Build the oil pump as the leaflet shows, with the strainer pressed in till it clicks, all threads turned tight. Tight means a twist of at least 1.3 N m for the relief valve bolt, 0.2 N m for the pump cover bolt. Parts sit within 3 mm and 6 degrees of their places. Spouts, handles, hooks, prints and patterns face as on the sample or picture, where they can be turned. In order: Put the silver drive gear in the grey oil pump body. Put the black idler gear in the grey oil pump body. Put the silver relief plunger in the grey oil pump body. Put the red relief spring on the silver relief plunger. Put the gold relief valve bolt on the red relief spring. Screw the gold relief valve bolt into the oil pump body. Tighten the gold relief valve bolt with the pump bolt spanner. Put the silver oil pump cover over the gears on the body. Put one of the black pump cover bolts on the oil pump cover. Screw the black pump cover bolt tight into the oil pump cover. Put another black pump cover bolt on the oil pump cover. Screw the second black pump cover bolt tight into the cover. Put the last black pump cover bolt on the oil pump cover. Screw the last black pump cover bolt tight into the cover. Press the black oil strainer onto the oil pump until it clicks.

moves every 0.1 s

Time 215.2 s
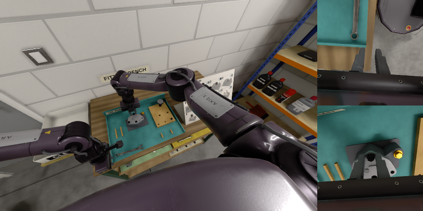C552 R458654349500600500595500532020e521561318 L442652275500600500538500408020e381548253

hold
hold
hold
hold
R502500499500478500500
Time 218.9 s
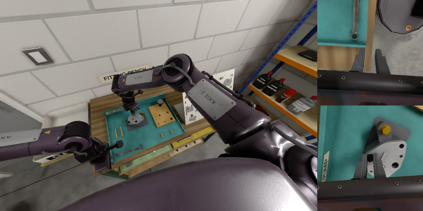C552 R459654349500600500575500434011e518550317 L442651275500600500538500408020e381547253

R501499499500504500500
R501499499500523500500
R501499499500542500500
R501499499500551500500
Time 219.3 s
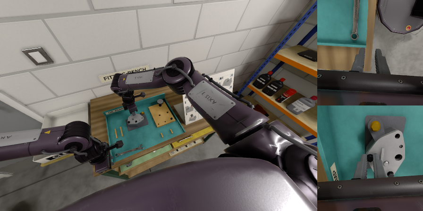C552 R458654349500600499540499408011e519552317 L442651275500600500538500408020e381547253

R501499499500552500500
R501499499500552500500
R501499499500552500500
R501499499500552500500
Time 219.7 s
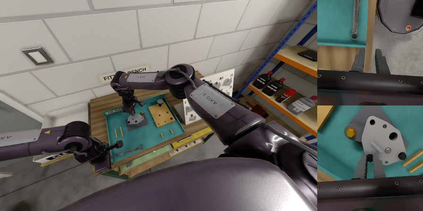C552 R458654349500600499461499408011e521558318 L442651275500600500538500408020e381547253

R501499499500552500500
R501499499500552500500e497504498
R501499499500552500500
R501499499500552499500e495500496
